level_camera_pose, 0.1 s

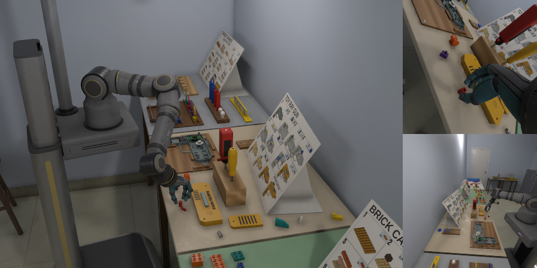R -78 872 1191, 0 100 0, 78 0 62, 22, tips 13 22 105, 20 57 105, 6 57 105. Base. Camera 901, 0 46 89, 100 1 0
R480718548500600500578500562022t500500500i500500500m500500500 B500500500

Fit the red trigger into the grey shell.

R480720548500600500579500562021
